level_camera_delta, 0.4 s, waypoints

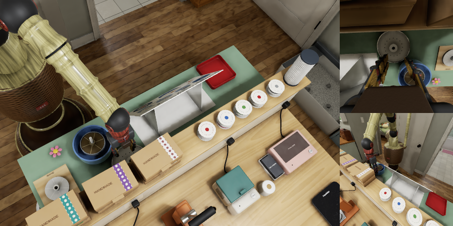R -96 1159 405, 1 100 -1, -83 0 -56, 52. Base. Camera 2114, 7 89 44, 100 -8 0

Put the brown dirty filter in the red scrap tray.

R356498559501500501488
